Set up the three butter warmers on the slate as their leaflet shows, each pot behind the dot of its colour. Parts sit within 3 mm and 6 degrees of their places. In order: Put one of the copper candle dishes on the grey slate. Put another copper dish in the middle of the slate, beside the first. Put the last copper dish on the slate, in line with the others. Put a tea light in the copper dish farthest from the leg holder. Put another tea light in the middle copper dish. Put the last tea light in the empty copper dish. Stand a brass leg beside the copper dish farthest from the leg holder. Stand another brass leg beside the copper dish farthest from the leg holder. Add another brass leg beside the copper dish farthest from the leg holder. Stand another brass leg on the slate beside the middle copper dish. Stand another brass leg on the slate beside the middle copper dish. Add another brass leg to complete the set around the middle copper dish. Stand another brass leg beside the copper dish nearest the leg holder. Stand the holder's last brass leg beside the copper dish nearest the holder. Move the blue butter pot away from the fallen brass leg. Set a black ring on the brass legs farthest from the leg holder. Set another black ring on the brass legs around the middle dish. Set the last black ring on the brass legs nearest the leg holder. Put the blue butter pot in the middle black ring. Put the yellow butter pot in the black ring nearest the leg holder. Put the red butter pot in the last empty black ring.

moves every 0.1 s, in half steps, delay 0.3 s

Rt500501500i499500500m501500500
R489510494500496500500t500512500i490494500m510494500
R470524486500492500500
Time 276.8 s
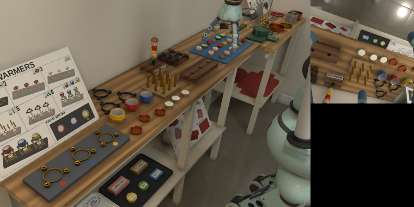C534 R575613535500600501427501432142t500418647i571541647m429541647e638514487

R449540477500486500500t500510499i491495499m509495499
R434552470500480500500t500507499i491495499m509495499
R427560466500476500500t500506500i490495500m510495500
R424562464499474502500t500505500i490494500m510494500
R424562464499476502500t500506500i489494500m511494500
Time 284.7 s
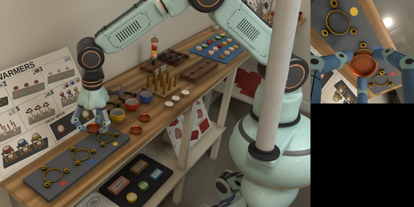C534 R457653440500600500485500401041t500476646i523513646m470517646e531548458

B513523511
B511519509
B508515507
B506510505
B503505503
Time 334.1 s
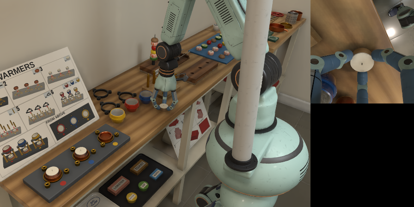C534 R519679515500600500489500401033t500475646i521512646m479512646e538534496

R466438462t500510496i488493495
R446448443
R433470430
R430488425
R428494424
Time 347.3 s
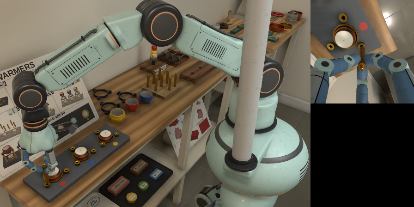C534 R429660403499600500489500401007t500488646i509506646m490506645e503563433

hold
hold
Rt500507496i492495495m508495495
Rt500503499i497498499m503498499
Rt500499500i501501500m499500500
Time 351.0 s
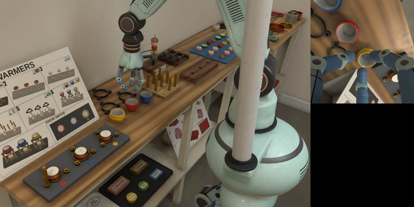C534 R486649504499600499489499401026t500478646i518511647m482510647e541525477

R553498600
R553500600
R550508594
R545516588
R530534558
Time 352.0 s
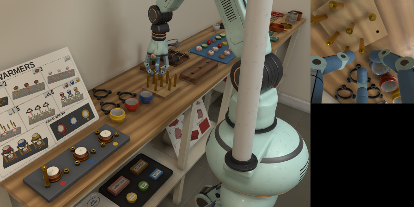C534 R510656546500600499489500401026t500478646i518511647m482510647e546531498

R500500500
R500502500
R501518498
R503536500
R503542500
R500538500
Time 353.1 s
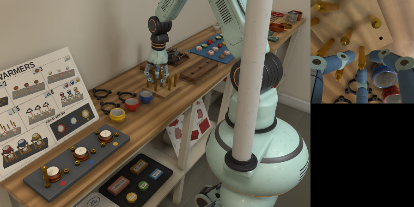C534 R511666547500600500489500401026t500478646i518511647m482510647e542536503

hold
Rt500505500i495497500m505497500
Rt500503500i495497500m505497500
Rt500504498i496498498m504498498
Rt500508497i493496496m508496496
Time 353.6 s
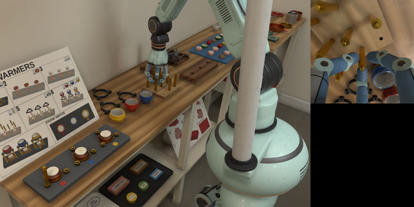C534 R511666547500600500489500401015t500487647i514508647m485508647e542536503

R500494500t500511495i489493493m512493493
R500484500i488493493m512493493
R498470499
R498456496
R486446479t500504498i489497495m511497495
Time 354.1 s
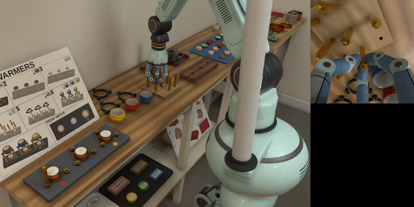C534 R511665547500600500489500401007t500490646i511506646m489507646e543536502

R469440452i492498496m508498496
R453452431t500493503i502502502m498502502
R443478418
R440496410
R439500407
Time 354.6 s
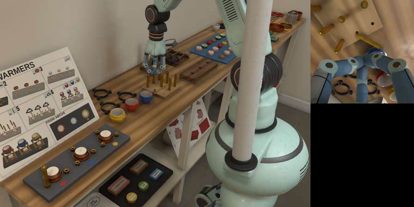C534 R506652540500600500489500401000t500495644i508504644m492504645e546529494

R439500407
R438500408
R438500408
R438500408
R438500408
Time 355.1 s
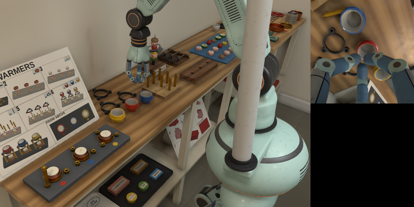C534 R489650515500600501489501401007t500489647i510505646m490506646e542527484

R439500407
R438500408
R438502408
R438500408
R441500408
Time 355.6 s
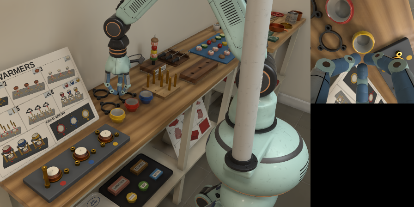C534 R472650490500600501489501401007t500489647i510505646m490506646e534529475

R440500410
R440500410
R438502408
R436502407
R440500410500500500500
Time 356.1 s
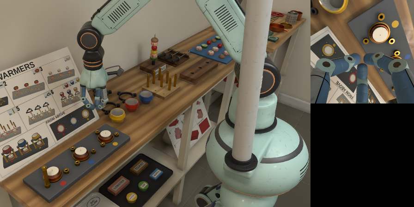C534 R454650466500600500489500401007t500489647i510505646m490506646e524534466

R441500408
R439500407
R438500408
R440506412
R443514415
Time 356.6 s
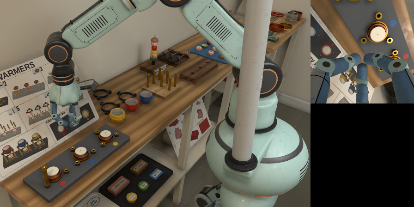C534 R437650441501600501489501401007t500489647i510505646m490506646e513545454

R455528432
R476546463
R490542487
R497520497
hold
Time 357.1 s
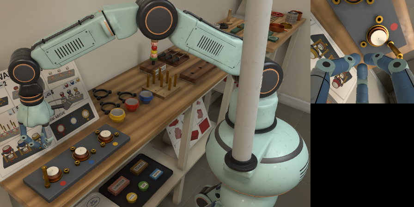C534 R422654420501600501489501401007t500489647i510506646m490506646e502562441

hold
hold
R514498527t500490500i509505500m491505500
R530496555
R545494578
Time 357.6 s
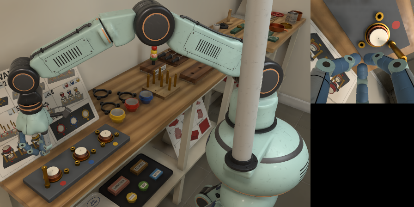C534 R422659419500600500489500401007t500489647i510506646m490506646e500566440

R550492590i503502501
R554492598
R557492598
R557492598
R555492597
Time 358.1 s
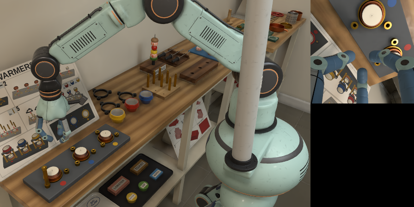C534 R432657437500600500489500401026t500479647i518510647m482511646e506554449

R554494598
R554494598
R554492598
R554492598500500500500
R556492599
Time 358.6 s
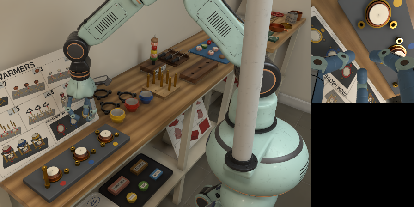C534 R448656464500600500489500401027t500479647i518511647m481511646e516541463

R556494599
R555494597
R555492597
R554492598
R554494598
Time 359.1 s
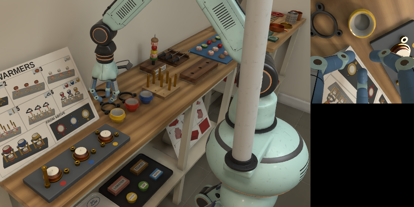C534 R464654490499600499489499401027t500479647i518511647m481511646e526534474

R554494598
R555492597
R555492597
R556494599
R556494599
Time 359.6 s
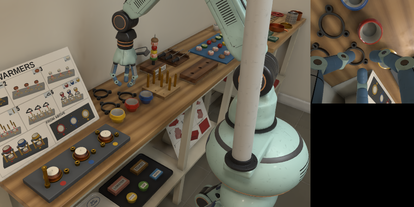C534 R479652517500600499489499401027t500479647i518511647m481511646e535531484

R554496598500500500500
R552502594
R549512586
R533532558
R516546528
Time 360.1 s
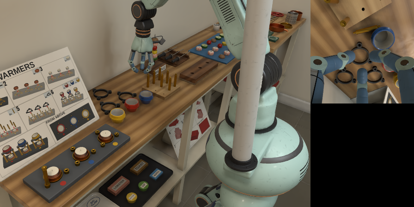C534 R495650543499600499489499401027t500479647i518511647m481511646e541532494

R504534508
hold
hold
hold
R500516500
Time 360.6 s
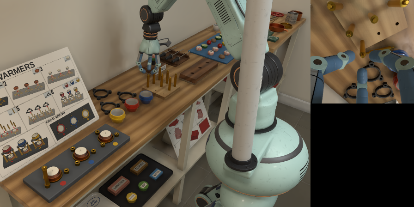C534 R501658554500600499489499401027t500479647i518511647m481511646e541537503

R501532498
R501538498
R501534498
R501520498
R500506500
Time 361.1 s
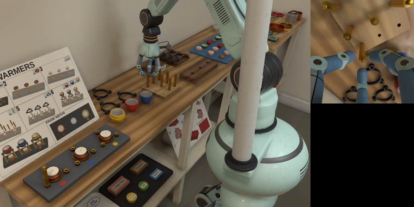C534 R502662553500600499489499401027t500479647i518511647m481511646e540539504

hold
R500500500
Rt500505500i495497500m505497500
Rm509495500
Rt500505500i495497500m504498500
Rt500505500i495497500m504497500
Rt500503500i498499500m501499500
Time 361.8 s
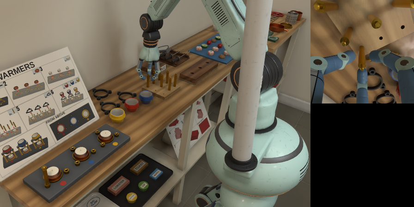C534 R502666553500600499489499401025t500480647i518510647m482510646e538541506

Rt500504498i495497497m506497498
Rt500501500i498499499m501500500
Rt500504498i494496497m505497497
Rt500508496i489494494m510494494
Rt500511495i486492492m513492492
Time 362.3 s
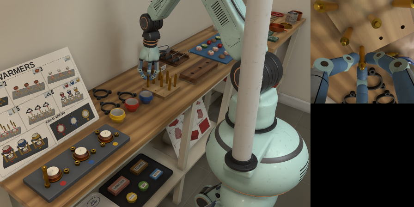C534 R502666553500600499489499401010t500487646i511506647m489506647e538541506

R500498500
R500490500i488493493
R500478500
R498462496
R493450489
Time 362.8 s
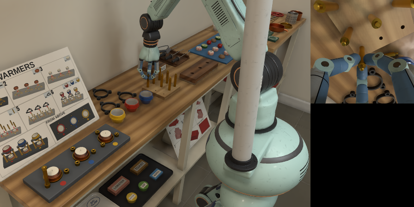C534 R502666553500600499489499401007t500488646i509505646m490506646e538541506

R479442465
R465444438
R453464418
R448486406
R445498403
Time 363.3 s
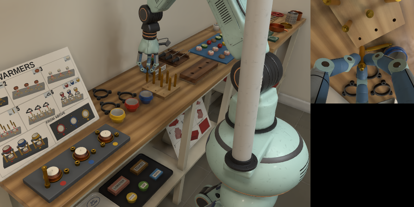C534 R500655550500600500489500401007t500488646i509505646m490506646e541535500

R445500403
R446500405
R445500403
R446500405
R446502405
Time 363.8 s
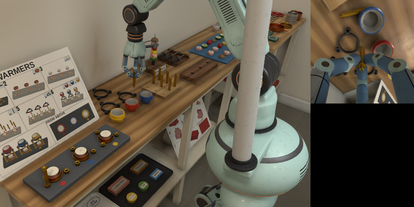C534 R485650526500600500489500401007t500488646i509506646m490506646e538531488

R446500402
R444500401
R445500403
R446500405
R446500405
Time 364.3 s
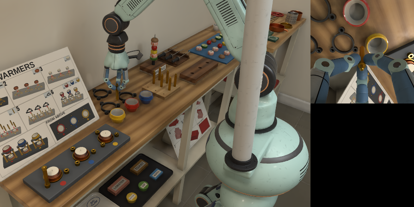C534 R470650499500600500489500401007t500488646i509506646m490506646e532531478

R445500403500500500500
R445500403
R446500405
R446500405
R446500405
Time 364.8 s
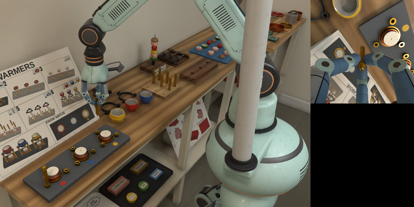C534 R454650473500600500489500401007t500488646i509506646m490506646e523536468

R446500405
R446500405
R445500403
R445502403
R448510409
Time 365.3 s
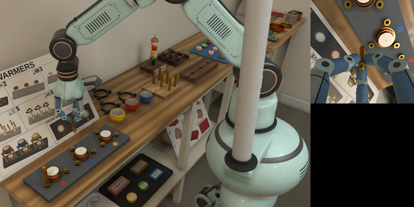C534 R439650447500600500489500401007t500488646i509506646m490506646e513544456

R453520418
R469536446
R486546473
R495532493
hold
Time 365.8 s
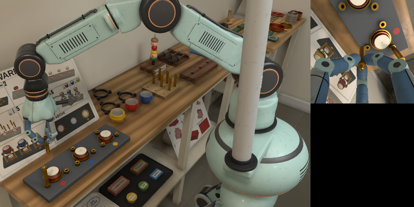C534 R424652423500600500489500401007t500488646i509506646m490506646e503560443

hold
R502500501
R502502501
R502508501
R502514504
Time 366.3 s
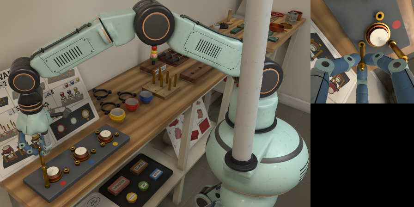C534 R422659419499600500489500401007t500488646i509506646m490506646e500565440

R500518503
R500518500
R500512500t500510495i489493494
hold
hold
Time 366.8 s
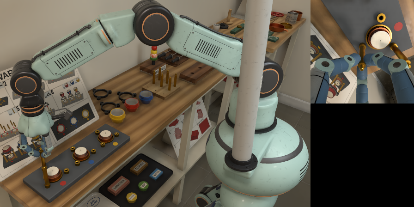C534 R422662420500600500489500401007t500488646i509506646m490506646e500566441

R500502500
Rt500508496i492494495m509494495
Rt500503499i497498499m503498499
Rt500499500i501501500m499501500
Rt500497500i503502500m497502500
Rt500495500i504502500m496502500
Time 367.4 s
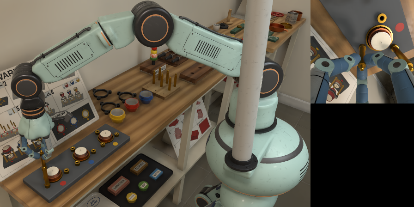C534 R422663420499600500489500401008t500488646i510506646m489506646e499567441

Rt500491500i508504500m492504500
Rt500493500m494503500
Rm497502500
R500498500t500499500
R500484500
R502468501
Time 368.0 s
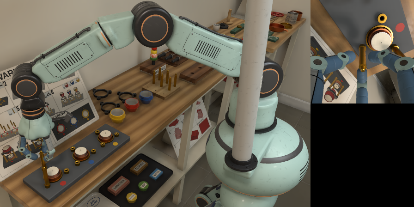C534 R422663420499600500489500401026t500479646i518510646m482510646e499567441

R506452508
R515446520
R536458547
R554478573
R564490583
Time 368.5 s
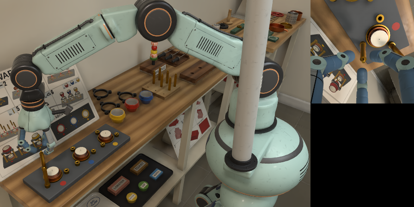C534 R423655421499600500489500401027t500478646i519511646m482510646e501563441

R566496584
R566498584
R566498584
R566498584
R564498586
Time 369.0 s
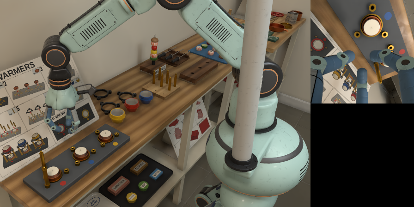C534 R439651440499600499489499401027t500478646i519511646m482510646e512546452

R564498586
R566498584
R566498584
R564498583
R564498583
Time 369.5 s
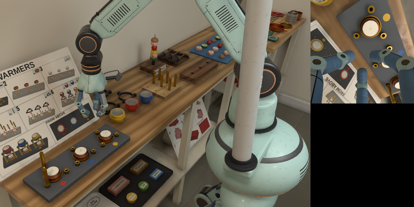C534 R457651463499600499489499401027t500478646i519511646m482510646e524534463

R564498586
R566498584
R564498583
R566498584
R564498586
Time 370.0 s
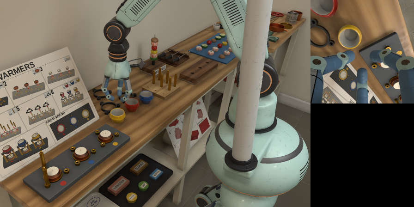C534 R475650486499600499489499401027t500478646i519511646m482510646e535527472

R564498586
R566498584
R566498584
R564498583
R564498586
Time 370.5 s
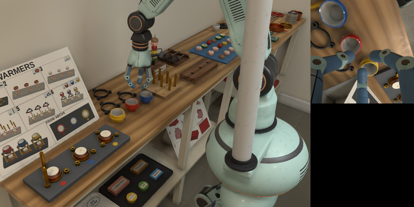C534 R494650509499600499489499401027t500478646i519511646m482510646e545524479

R564500586
R564500586
R563500585
R561508580
R554520573
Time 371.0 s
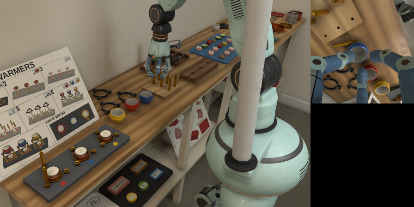C534 R512649531499600499489499401027t500478646i519511646m482510646e551524486

R535536546
R515544523
R505532507
hold
hold
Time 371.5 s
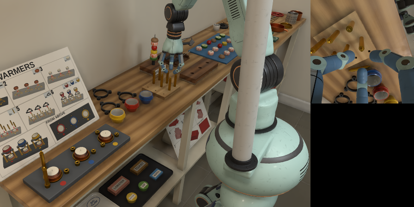C534 R526655548500600499489499401027t500478646i519511646m482510646e553527497

hold
R498516499
R500532497
R501540498
R500536500
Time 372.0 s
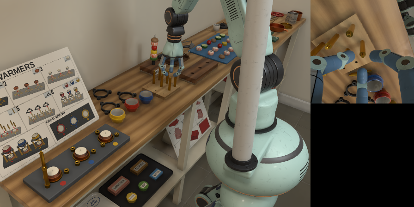C534 R526658549500600500489500401027t500478646i519511646m482510646e552529499

R500522500
hold
hold
hold
Rt500510500i491495500m508495500
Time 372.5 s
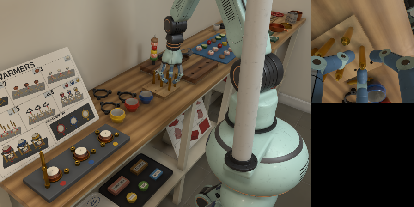C534 R526666549500600500489500401027t500478646i519511646m482510646e549533504

Rt500503499i496498499m503499499
Rt500503500i497498500m503499500
Rt500504500i496498500m503498500
Rt500503501i497498501m502498501
Rt500504500i496498500m503498500
Rt500503499i496498498m503498499
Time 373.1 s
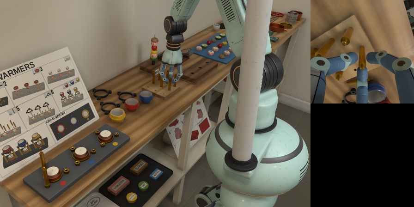C534 R526666549500600500489500401017t500483646i514508646m486508646e549533504

Rt500507497i491495495m509495496
Rt500509495i488493493m512493493
hold
R500494500
R500484500
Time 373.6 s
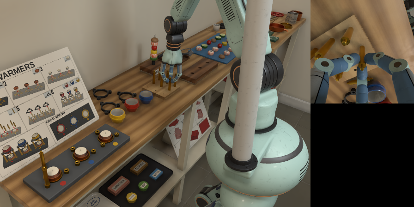C534 R526666549500600500489500401009t500488646i510506646m489506646e549533504

R500470497
R498458493
R488456470
R475466433t500509496i488493493m512494493
R465478407
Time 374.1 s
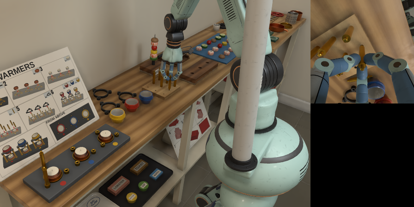C534 R526662548500600500489500401007t500488646i510506646m490506646e551531502

R458490399
R456496399
R453496400
R451496398
R450496400
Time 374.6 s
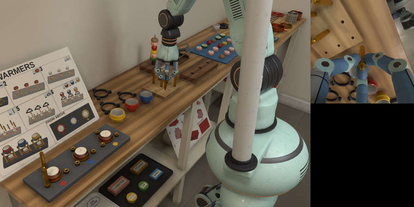C534 R519655530500600501489501401007t500488646i510506646m490506646e552524488

R446496402
R445496403
R443496405
R440498405
R438498405
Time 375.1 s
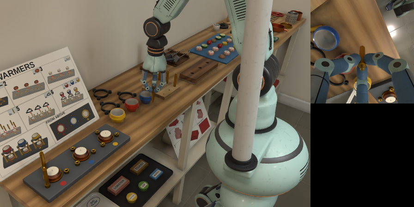C534 R505653504500600501489501401007t500489646i510506646m490506646e550522477

R435496409
R434496410
R432498409
R431498410
R431498410
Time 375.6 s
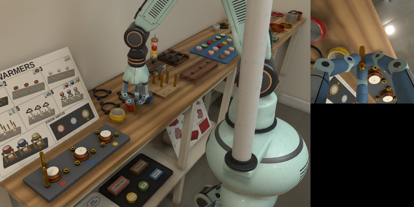C534 R488652479500600501489501401007t500489646i510506646m490506646e543523470

R431496410
R430496412
R431498413
R431498410
R431496410
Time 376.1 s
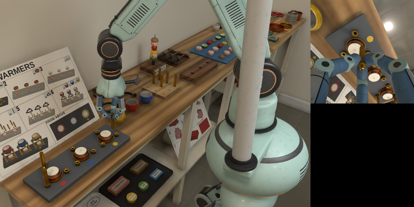C534 R469651455500600500489500401007t500489646i510506646m490506646e531529461

R433496412
R434502413
R438510418
R449526436
R472544464
